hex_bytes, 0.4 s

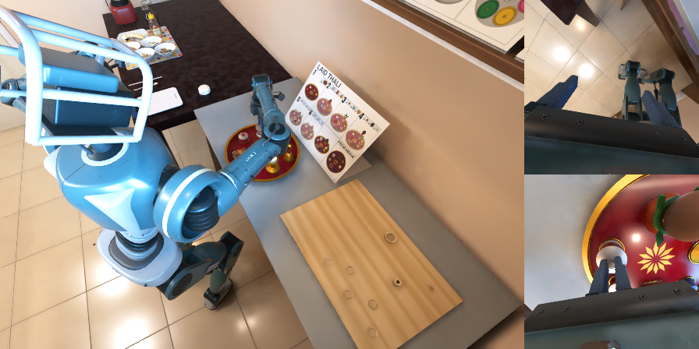R -13 777 808, 0 100 0, 45 1 -89, 12. L -527 610 723, 0 100 0, 85 0 -52, 110. Base. Camera 848, -1 82 57, 100 1 0

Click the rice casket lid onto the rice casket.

8027FE843800800800FFF800800800800800800000800800800
